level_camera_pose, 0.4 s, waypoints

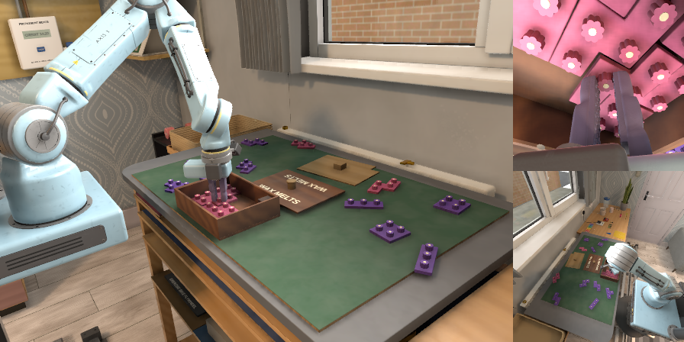R -114 395 865, 0 100 1, -98 0 19, 12. Base. Camera 431, -3 37 93, 100 8 0
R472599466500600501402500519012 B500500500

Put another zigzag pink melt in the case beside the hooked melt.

R471600466500600501402500519009
